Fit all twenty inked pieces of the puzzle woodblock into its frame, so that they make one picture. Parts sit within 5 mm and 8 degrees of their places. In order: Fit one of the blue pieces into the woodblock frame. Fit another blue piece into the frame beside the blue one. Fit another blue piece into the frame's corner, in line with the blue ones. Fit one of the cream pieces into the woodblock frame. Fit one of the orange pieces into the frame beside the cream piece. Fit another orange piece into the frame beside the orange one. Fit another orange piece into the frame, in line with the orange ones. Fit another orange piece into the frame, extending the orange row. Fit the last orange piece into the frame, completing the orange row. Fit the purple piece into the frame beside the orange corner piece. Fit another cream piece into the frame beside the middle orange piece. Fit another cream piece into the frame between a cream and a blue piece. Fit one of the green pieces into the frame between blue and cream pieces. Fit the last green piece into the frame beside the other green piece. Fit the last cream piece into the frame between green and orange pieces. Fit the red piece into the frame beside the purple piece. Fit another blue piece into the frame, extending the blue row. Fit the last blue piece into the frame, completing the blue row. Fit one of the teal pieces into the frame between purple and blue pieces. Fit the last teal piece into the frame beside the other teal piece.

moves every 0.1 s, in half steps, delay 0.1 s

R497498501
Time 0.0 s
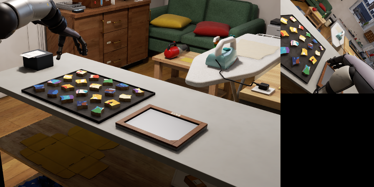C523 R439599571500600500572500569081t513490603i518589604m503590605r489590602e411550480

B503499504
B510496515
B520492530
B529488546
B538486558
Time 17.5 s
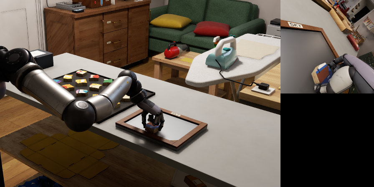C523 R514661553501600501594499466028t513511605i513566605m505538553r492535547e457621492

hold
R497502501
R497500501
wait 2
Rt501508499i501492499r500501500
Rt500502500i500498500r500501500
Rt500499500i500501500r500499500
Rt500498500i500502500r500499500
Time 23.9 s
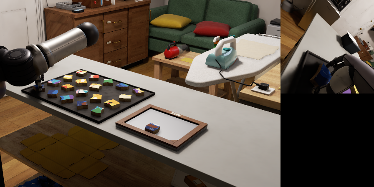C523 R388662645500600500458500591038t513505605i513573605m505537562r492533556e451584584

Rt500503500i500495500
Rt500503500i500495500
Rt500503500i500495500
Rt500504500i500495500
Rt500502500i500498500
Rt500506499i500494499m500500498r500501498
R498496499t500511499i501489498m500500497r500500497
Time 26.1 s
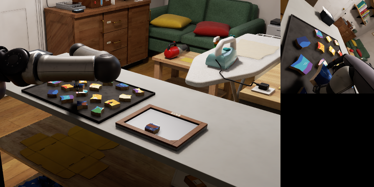C523 R440647613500600501491499600030t513509604i512565605m505538553r492535547e473598522

R636498403498536499500
R636500401498538499500
R637500399498538499500
R635502398498536499500
R634502398496536498500
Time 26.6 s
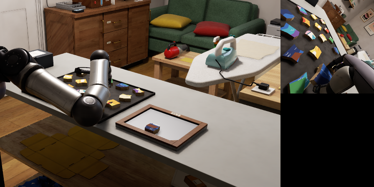C523 R468646593499600501517499599030t513509604i512565605m505538553r491536547e460621498

R633504395496534498500e455528463
R630506396498534499500e463520470
R626508399499530497500e471518481
R618508402499528497500e482508487
R608508410499524497500e490504493
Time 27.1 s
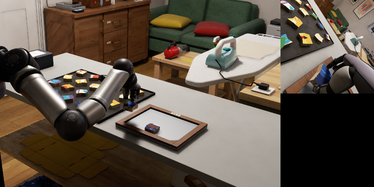C523 R495648571499600501541500591030t513509604i512565605m505538553r491536547e451627489

R596510418498520499500e497500497
R583512428498516499500e502498501
R572512436498512499500e505498502
R559512447499510497500
R547516458499508497500
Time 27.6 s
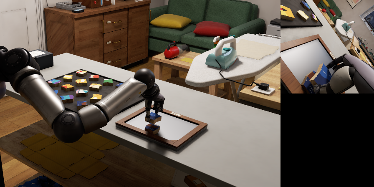C523 R516650554499600500553500585030t513509604i512565605m505538553r491536547e450628489

R533520471
R519520482500504500500
R508514493
hold
hold
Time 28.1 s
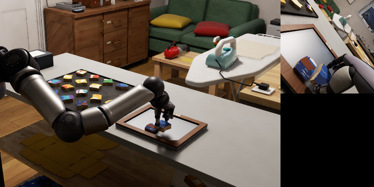C523 R523654547500600500556500583030t513509604i512565605m505538553r491536547e450628489

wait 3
R498498504
hold
hold
R498498504498500499500
R498500505497500497500
R498502505
R496506505
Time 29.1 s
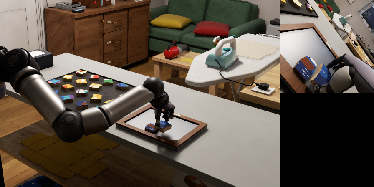C523 R523654547500600500557500583030t513509604i512565605m505538553r491536547e450627489

R497506501
R497508501
R499508502
R496510505
R496510505
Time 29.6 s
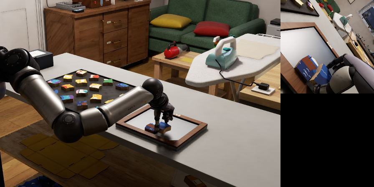C523 R523656548501600499557500582030t513509604i512565605m505538553r491536547e450628489

R496512505
R497512501500502500500
R496512500
R496508498
R496506500
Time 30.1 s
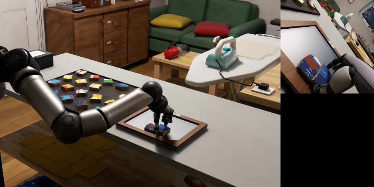C523 R522659548501600499557500582030t513509604i512565605m505538553r491536547e449628488

R496502498
hold
R497500501
hold
hold
hold
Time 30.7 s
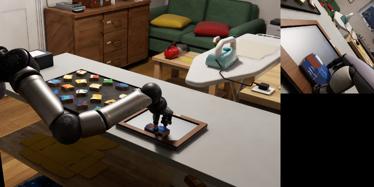C523 R522660548501600499557500582030t513509604i512565605m505538553r491536547e449629488

Rt500510499i501491498
Rt500504500i501496500
Rt500499500i500501500
Rt500498500i500502500
Rt500497500i500503500
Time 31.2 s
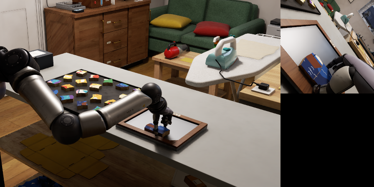C523 R522660548501600499557500582032t513507604i513567605m505538553r491536547e449629488

Rt500496500i500504500
Rt500493500i500509500m500499504r500499503
Rt500496500m500500505r501498505
Rm500500505r501498505
Rm500500505r500499505
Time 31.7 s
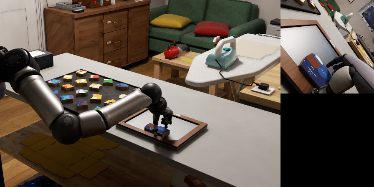C523 R522660548501600499557500582043t513501605i512576605m505537557r492534551e449629488

R499496502m500499504r500500503
R498484504e502502505
R496468509m500500502e506498505
R485458533r500500501e512492508
R476458564e519486511
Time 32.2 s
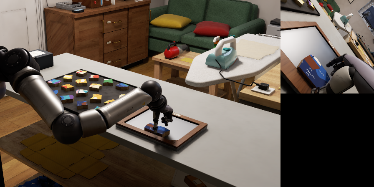C523 R522657548501600499557500582043t513501604i512577605m505536562r492534555e449629488

R462464599500498500500e531482523
R454470626e542478534
R448476645500496500500e552470545
R444482655e559460555
R440486657500496500500e563448565
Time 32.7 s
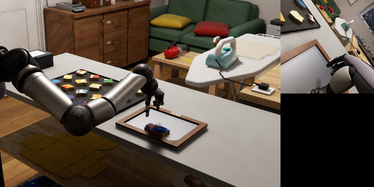C523 R514650571501600499556500583043t513501604i512577605m505537563r492533556e456625494

R440490659502496501500e565432575
R440494659502496501500e564418588
R440496659502496501500
R442498658
R442500658502496501500
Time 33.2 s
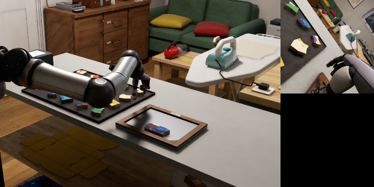C523 R501649605501600499554500584043t513501604i512577605m505537563r492533556e470610510

R444504655
R445506648502496501500
R447510638e483438646
R451512625
R457514610502498501500
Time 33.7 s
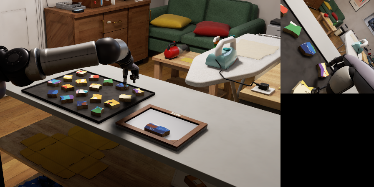C523 R491650636500600499552501585043t513501604i512577605m505537563r492533556e473586541

R461514597
R468514580
R473516565
R482520545
R489522526
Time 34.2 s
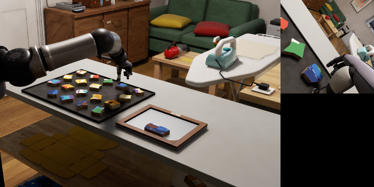C523 R484654655500600499551501586043t513501604i512577605m505537563r492534556e467584563

R494516513
hold
hold
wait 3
R497498497
R498496495
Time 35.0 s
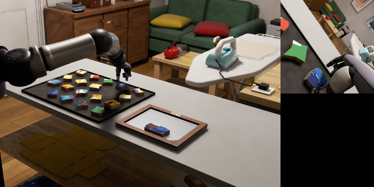C523 R483657657500600500551500586043t513501604i512577605m505537563r492533556e465586567

hold
hold
hold
hold
R496510498t500505500i500495500
R496520498
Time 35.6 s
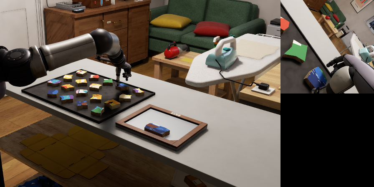C523 R483657657500600500551500586043t513501604i512577605m505537563r492533556e465585567

R496528498i500495500
R498524499t500504500i500495500
R498516499i500495500
Rt500504500i500495500
Rt500504500i500495500
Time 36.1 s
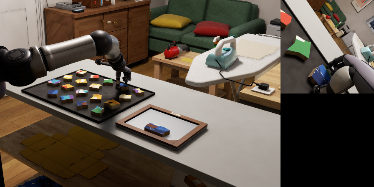C523 R483662657500600500551500586032t513508604i513568605m505537563r492533556e465587568

R496498498t500504500i500495500
Rt500504500i500495500
Rt500503500i500497500
Rt501507500i501493499m500500498r500501498
Rt501512499i501489498m500500497r500500497
hold
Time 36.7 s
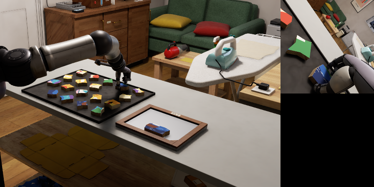C523 R483662657500600500551500586027t513511605i513564605m505537561r492534554e465587568

R498496499t500513498i501488498m500500497r500500498
R498480499r500500498
R500464496m500500497r500500498
R506448476r500500498e516486463
R518442449
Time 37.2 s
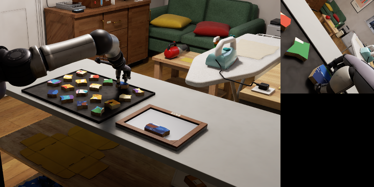C523 R483659656500600500551500586026t512512604i512564605m505537557r492534551e465586567

R535446413t501512499m500500498r500500498
R549454382500502500500
R557468359
R561476350m500500498r500501498
R560482347499502502500
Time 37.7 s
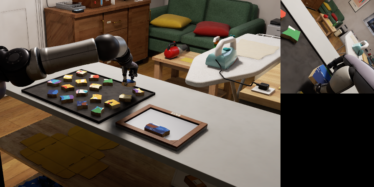C523 R492649635500600500552500585026t512511605i512564605m505537555r492534549e472584546

R560488347
R561492345499504502500m500501499r500501499
R561494345e463634376
R563496344498504499500
R564498342
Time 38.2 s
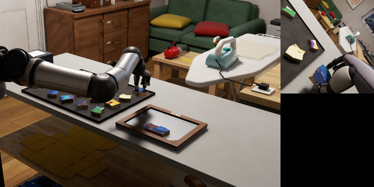C523 R505647603499600501554499584027t512511605i512564605m505538553r492536547e471607514

R567500341498504499500
R567502341498504499500
R564506347
R561508354e460536462
R555510367498502499500e468526473
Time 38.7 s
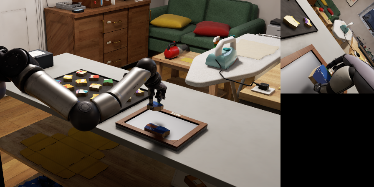C523 R519647571500600501555499583027t512511605i512564605m505538553r492536547e460623498

R549510380e476518480
R542512396e483510484
R536514409498502499500
R529516425
R524518441
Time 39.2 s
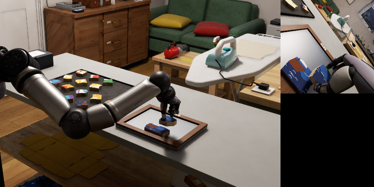C523 R528650547500600500556500583027t512511605i512564605m505538553r492536547e454627494

R515520461
R509522475
R502516490
hold
hold
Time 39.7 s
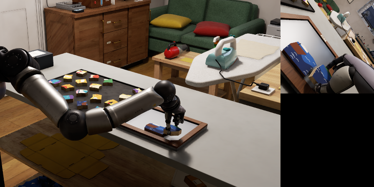C523 R531654539500600500556500583027t512511605i512564605m505538553r492536547e453628492

hold
hold
hold
hold
R500500504
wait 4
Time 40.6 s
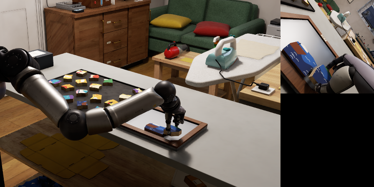C523 R531655540500600500556500583027t512511605i512564605m505538553r492536547e453628492

R497498503
R497500503499500502500
R497502503
R497504503
R497506503
R497506501
R497508503
R498510505498502499500
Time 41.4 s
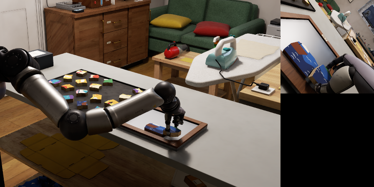C523 R531656540499600500557501583027t512511605i512564605m505538553r492536547e453628492

R497512507
R498512505
R497510501e498510505
R498510499
R497508497
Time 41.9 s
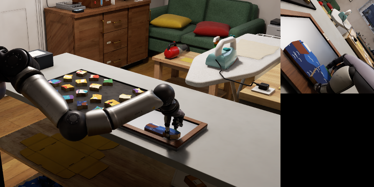C523 R531658541500600499557501582027t512511605i512564605m505538553r492536547e453629492

R496508498
R498504499
hold
hold
hold
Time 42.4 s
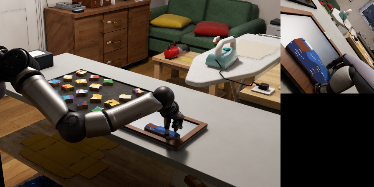C523 R531660540500600499557501582027t512511605i512564605m505538553r492536547e452630493

Rt501508499i501493499
Rt500501500i500499500
R497498501t500499500i500501500
Rt500497500i500502500
Rt500496500i500503500
Rt500494500i500507500m500500501r500499501
Rt500492500i500511500m500499505r500499504
Rt500494500m500498506r500498505
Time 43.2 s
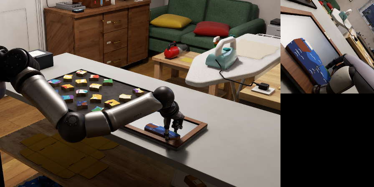C523 R531660540500600499557501582034t512507605i512569605m505538553r492535547e452630493

Rm500499506r500498505
Rm500500505r500500505
R499494502
R496478505
R488466517502500501500r500500501
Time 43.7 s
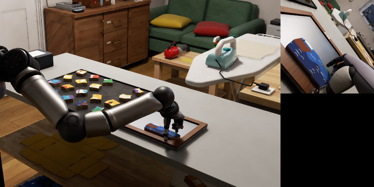C523 R531660540500600499557501582044t512500605i512577605m505536561r492534554e452630493

R472460542
R453466571503500503500
R435472600e504502506
R422478621504502506500e508504512
R414482633506502507500e515502520
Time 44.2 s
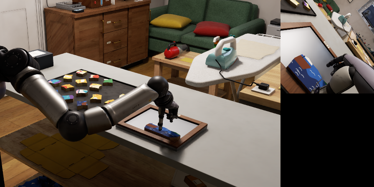C523 R524653550498600500557501582044t512500605i512577605m505536562r492534555e453628492

R409484639507502510500e522494523
R408488641507500510500e531486529
R408490641507500510500e538478537
R408492641507502510500e544468544
R408492641508502510500e549458553
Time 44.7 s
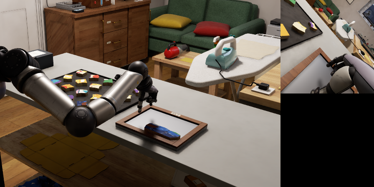C523 R506650579493600504558501581044t512500605i512577605m505536562r492534555e458627497

R408494641508502510500e554442561
R408496643508502510500
R408496643508502510500
R408496641510502511500
R412498638510502511500
